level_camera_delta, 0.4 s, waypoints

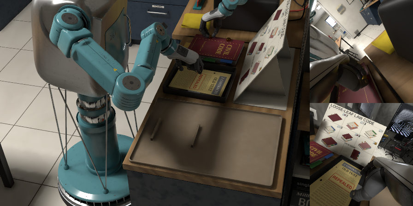R 75 1040 1470, 12 94 31, 93 0 -36, 37, tips 15 11 124, 15 82 126, 6 43 74. L 181 1096 1804, -1 100 0, 96 0 -26, 10, tips 16 -35 124, 23 -61 125, 6 -59 125. Base. Camera 1143, -3 63 78, 100 5 0

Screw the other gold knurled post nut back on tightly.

R500500500500500500499t500500500i500501500m500500500 L500501500501519500497t499500500i500500500m500500499 B500500500
